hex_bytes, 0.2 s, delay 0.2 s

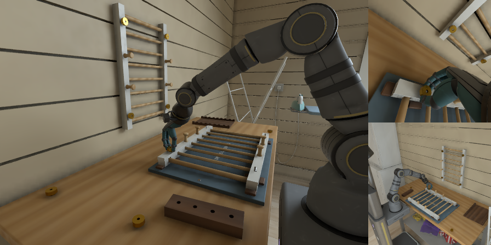R -47 249 612, 6 99 -9, -57 11 81, 18, tips 12 24 104, 20 55 105, 5 54 105. Base. Camera 309, 0 24 97, 100 0 0

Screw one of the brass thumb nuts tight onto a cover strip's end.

8007DE8237FF884D53F6B800800800800800800800800800800800800
